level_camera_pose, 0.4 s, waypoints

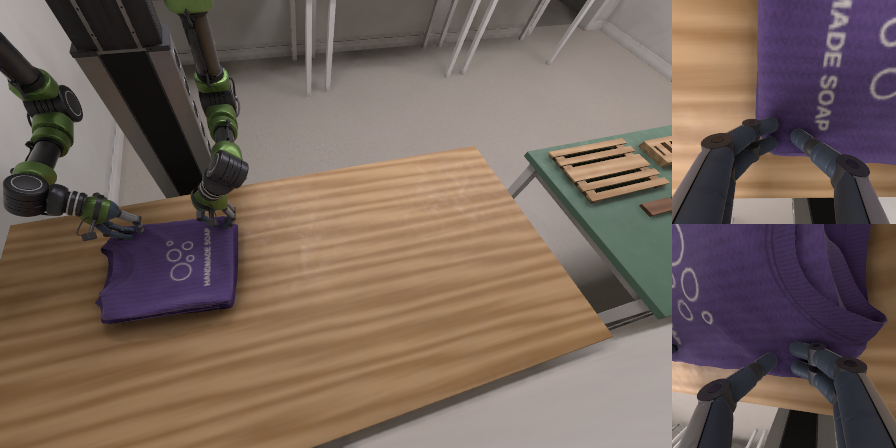R -517 789 444, 30 95 6, -94 31 -17, 14, tips 0 -16 145, 12 15 146, -12 15 146. L -287 797 490, 0 100 0, -98 0 -18, 14, tips 0 16 146, 12 -15 147, -12 -15 147. Base. Camera 1663, 6 84 53, 100 -8 0
R371697361530595506406531483014t500500500i500500500m500500500 L428699373500600500402500482014t500500500i500500500m500500500 B500500500

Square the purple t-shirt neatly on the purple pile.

R370693361531595505407531482072t500473500i500538498m500538498 L428695372498600497402497482076t500535498i500464498m500463499 B500501500
